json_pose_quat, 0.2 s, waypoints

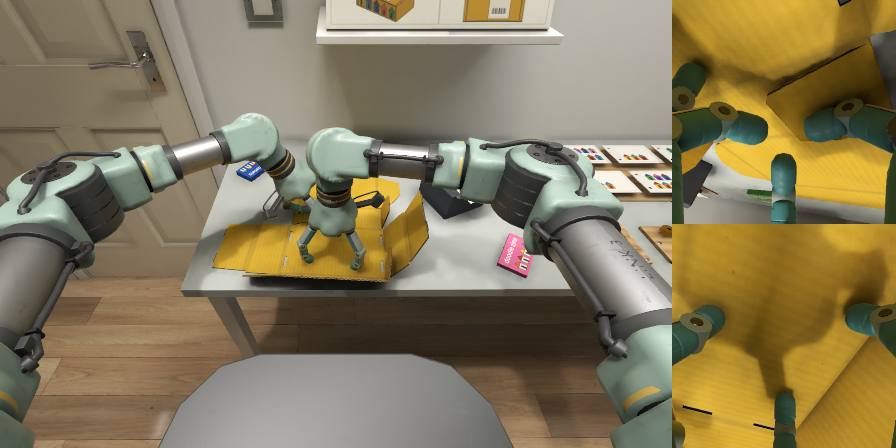R 503 5 17, -1 1 -100, -98 17 1, 91, tips 0 -53 147, 47 27 146, -44 27 147. L 618 39 25, 14 -44 -89, 11 90 -43, 27, tips 0 23 131, 18 -10 130, -18 -10 130. Base. Head 0 47. Camera 101 1 531, 68 0 -73, 0 -100 0
{"right": {"position": [0.503, 0.005, 0.017], "rotation": [0.002, 0.643, -0.766, -0.006], "gripper": 0.091, "thumb": [0.000, -0.053, 0.147], "index": [0.047, 0.027, 0.146], "middle": [-0.044, 0.027, 0.147]}, "left": {"position": [0.618, 0.039, 0.025], "rotation": [0.081, 0.040, 0.971, -0.223], "gripper": 0.027, "thumb": [0.000, 0.023, 0.131], "index": [0.018, -0.010, 0.130], "middle": [-0.018, -0.010, 0.130]}, "base": [0.000, 0.000, 0.000], "head": [0.000, 0.821]}

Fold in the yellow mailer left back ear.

{"right": {"position": [0.501, 0.002, -0.004], "rotation": [0.003, 0.640, -0.769, -0.003], "gripper": 0.090, "index": [0.045, 0.029, 0.148], "middle": [-0.046, 0.024, 0.148]}, "left": {"position": [0.621, 0.046, 0.041], "rotation": [0.081, 0.036, 0.974, -0.210], "gripper": 0.037, "thumb": [0.000, 0.028, 0.132], "index": [0.025, -0.014, 0.132], "middle": [-0.025, -0.014, 0.132]}, "head": [-0.002, 0.821]}
